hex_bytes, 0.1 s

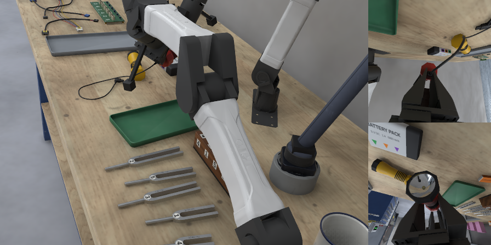R 28 457 1057, -37 90 -23, 82 20 -53, 32. L -18 461 988, 36 54 76, -82 -21 54, 12. Camera 567, 6 55 83, 99 -10 0

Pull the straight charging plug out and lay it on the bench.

8097FF7FB800800800B4D8018038047FA7FB806F7C
